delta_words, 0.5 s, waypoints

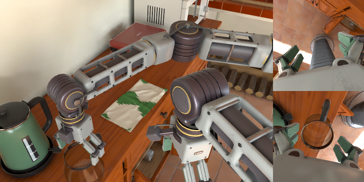R -167 596 432, 0 100 0, 88 0 -47, 111. L 106 487 301, 0 100 0, -26 0 97, 112. Camera 732, 0 64 77, 100 0 0

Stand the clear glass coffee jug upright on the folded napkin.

R down 20 away 1 L right 0 tipaway 0
